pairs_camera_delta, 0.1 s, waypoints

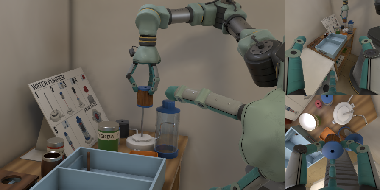R 10 -21 1198, -4 97 23, 99 1 12, 47, tips 0 -31 145, 27 16 145, -27 16 146. L 102 47 456, -38 6 92, 84 -40 37, 142, tips 0 82 147, 71 -41 147, -71 -41 147. Base. Camera 498, 4 -97 -22

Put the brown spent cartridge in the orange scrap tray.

R: position x=-1 y=+81 z=-34 rotation rx=+0.4 ry=-18.3 rz=-4.4 grip=-15 thumb thumb_x=+0 thumb_y=+23 thumb_z=-10 index index_x=-30 index_y=-17 index_z=-16 middle middle_x=+29 middle_y=-17 middle_z=-16 | L: position x=+0 y=+0 z=+0 rotation rx=+0.0 ry=+0.0 rz=+0.1 | base forward=+0 left=+0 turn_left=+0.0
